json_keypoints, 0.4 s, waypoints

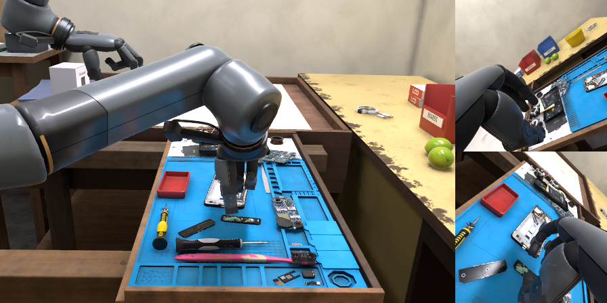R 706 -204 35, 1 -1 -100, 44 90 0, 14, tips 17 25 108, 26 67 109, 6 44 75, -13 40 67. L 610 125 164, 41 -9 -91, -88 20 -42, 33, tips 16 -22 123, 26 -72 125, 6 -72 125, -13 -40 66. Camera 451 -746 353, 39 85 -36, 91 -40 3
{"right": {"points": [703.8, -203.8, 155.3, 698.1, -219.5, 35.3, 712.9, -189.4, 35.3], "thumb": [17.5, 25.3, 108.0], "index": [25.8, 67.1, 109.3], "middle": [5.6, 43.7, 74.9], "ring": [-13.1, 40.2, 66.6]}, "left": {"points": [559.9, 136.2, 272.7, 586.2, 130.5, 152.8, 633.3, 120.0, 175.5], "thumb": [16.3, -22.0, 123.2], "index": [25.8, -71.9, 124.8], "middle": [5.6, -71.8, 124.6], "ring": [-13.1, -40.3, 66.5]}}

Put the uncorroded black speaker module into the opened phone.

{"right": {"points": [658.4, -202.9, 152.1, 660.7, -219.9, 32.1, 658.0, -185.7, 32.1], "thumb": [17.6, 25.2, 108.0], "index": [26.1, 67.7, 109.2], "middle": [5.6, 43.8, 74.9], "ring": [-13.3, 40.7, 66.2]}, "left": {"points": [560.1, 136.3, 272.6, 586.2, 130.6, 152.5, 633.6, 120.1, 175.3], "thumb": [16.4, -21.7, 123.2], "index": [25.5, -72.0, 124.8], "middle": [5.6, -71.0, 124.6], "ring": [-13.3, -40.3, 66.6]}}
